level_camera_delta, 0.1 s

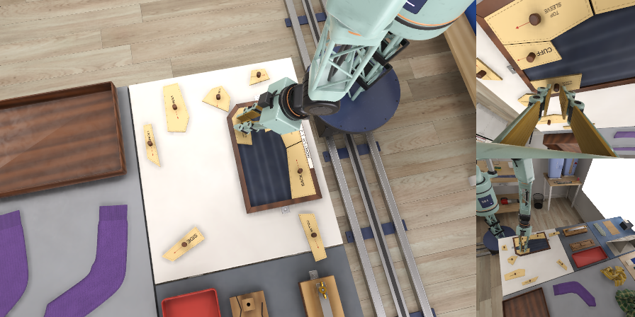R 33 991 399, -50 86 13, -26 0 -97, 22. Base. Camera 1033, 2 96 27, 100 -2 0

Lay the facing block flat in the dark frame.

R500493500500500500506 B500500500
